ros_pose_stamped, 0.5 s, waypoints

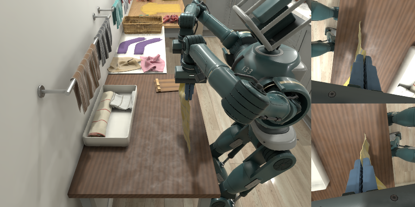R 338 -132 295, 1 0 -100, -100 0 -1, 2. L 343 115 297, 1 0 -100, 100 0 1, 2. Base. Camera 459 842 819, 1 -80 -61, -100 0 -2
right_pose: {position: {x: 0.3382, y: -0.1319, z: 0.2949}, orientation: {x: -0.706, y: 0.708, z: -0.004, w: 0.003}}
right_gripper: {position: 0.0024}
left_pose: {position: {x: 0.3430, y: 0.1149, z: 0.2969}, orientation: {x: 0.708, y: 0.707, z: 0.003, w: 0.002}}
left_gripper: {position: 0.0023}
base: {forward: 0.0000, left: 0.0000, turn_left: 0.000}

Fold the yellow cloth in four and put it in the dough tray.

right_gripper: {position: 0.0000}
left_pose: {position: {x: 0.3430, y: 0.1149, z: 0.2969}, orientation: {x: 0.708, y: 0.706, z: 0.003, w: -0.003}}
left_gripper: {position: 0.0000}
